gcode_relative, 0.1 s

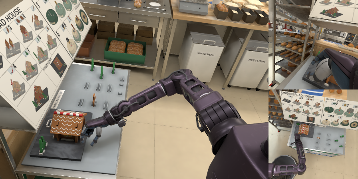R 429 -372 106, 37 45 -81, 93 -22 31, 16, tips 12 19 104, 13 60 106, 6 36 62, -9 34 55, -18 33 50. Base. Camera 446 195 855, -23 -74 -63, -97 21 11

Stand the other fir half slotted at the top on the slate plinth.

G91 G1 X-10.2 Y-5.3 Z5.0 A1.1 B0.5 C0.9 S16.3
